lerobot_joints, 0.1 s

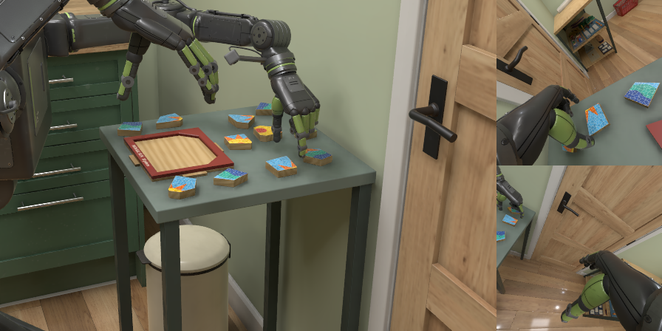R joints 7 105 42 115 -74 94 -146, 335 -361 300, 0 0 -100, 100 0 0, 96, tips 15 -12 123, 21 106 124, 4 106 125, -13 107 122, -28 104 102. L joints 90 22 -85 71 101 -59 -20, 579 12 58, 0 0 -100, -41 91 0, 51, tips 15 -2 125, 15 -92 125, 6 -43 74, -10 -40 66, -21 -39 60. Torso joints 311. Base. Camera 335 -1351 635, 11 90 -41, 99 -11 2
{"right_j1.pos": 6.9, "right_j2.pos": 104.9, "right_j3.pos": 41.5, "right_j4.pos": 114.9, "right_j5.pos": -73.9, "right_j6.pos": 94.0, "right_j7.pos": -145.8, "right_grip.pos": 100, "right_thumb_x.pos": 15.0, "right_thumb_y.pos": -12.0, "right_thumb_z.pos": 123.1, "right_index_x.pos": 21.1, "right_index_y.pos": 105.6, "right_index_z.pos": 124.2, "right_middle_x.pos": 4.0, "right_middle_y.pos": 106.3, "right_middle_z.pos": 125.3, "right_ring_x.pos": -12.5, "right_ring_y.pos": 106.7, "right_ring_z.pos": 121.6, "right_little_x.pos": -28.1, "right_little_y.pos": 104.4, "right_little_z.pos": 102.2, "left_j1.pos": 90.2, "left_j2.pos": 22.4, "left_j3.pos": -85.4, "left_j4.pos": 71.2, "left_j5.pos": 100.6, "left_j6.pos": -58.9, "left_j7.pos": -19.8, "left_grip.pos": 53, "left_thumb_x.pos": 15.2, "left_thumb_y.pos": -1.7, "left_thumb_z.pos": 124.8, "left_index_x.pos": 15.4, "left_index_y.pos": -92.2, "left_index_z.pos": 125.2, "left_middle_x.pos": 6.4, "left_middle_y.pos": -43.4, "left_middle_z.pos": 74.4, "left_ring_x.pos": -9.7, "left_ring_y.pos": -40.2, "left_ring_z.pos": 66.3, "left_little_x.pos": -20.8, "left_little_y.pos": -39.2, "left_little_z.pos": 59.6, "t1.pos": 310.6, "forward.pos": 0.0, "left.pos": 0.0, "turn_left.pos": 0.0}

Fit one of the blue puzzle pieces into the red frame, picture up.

{"right_j1.pos": 6.8, "right_j2.pos": 105.2, "right_j3.pos": 41.6, "right_j4.pos": 114.6, "right_j5.pos": -73.7, "right_j6.pos": 94.0, "right_j7.pos": -145.9, "right_grip.pos": 100, "right_thumb_x.pos": 14.9, "right_thumb_y.pos": -12.0, "right_thumb_z.pos": 123.1, "right_index_x.pos": 21.1, "right_index_y.pos": 105.6, "right_index_z.pos": 124.3, "right_middle_x.pos": 3.9, "right_middle_y.pos": 106.3, "right_middle_z.pos": 125.3, "right_ring_x.pos": -12.6, "right_ring_y.pos": 106.7, "right_ring_z.pos": 121.6, "right_little_x.pos": -28.2, "right_little_y.pos": 104.3, "right_little_z.pos": 102.2, "left_j1.pos": 89.2, "left_j2.pos": 24.5, "left_j3.pos": -88.4, "left_j4.pos": 76.8, "left_j5.pos": 99.3, "left_j6.pos": -54.0, "left_j7.pos": -16.7, "left_grip.pos": 53, "left_thumb_x.pos": 15.2, "left_thumb_y.pos": -1.9, "left_thumb_z.pos": 124.9, "left_index_x.pos": 15.3, "left_index_y.pos": -92.2, "left_index_z.pos": 125.1, "left_middle_x.pos": 6.4, "left_middle_y.pos": -43.4, "left_middle_z.pos": 74.5, "left_ring_x.pos": -9.7, "left_ring_y.pos": -40.3, "left_ring_z.pos": 66.6, "left_little_x.pos": -20.6, "left_little_y.pos": -39.2, "left_little_z.pos": 59.6, "t1.pos": 308.8, "forward.pos": -0.1, "left.pos": 0.1, "turn_left.pos": 0.0}
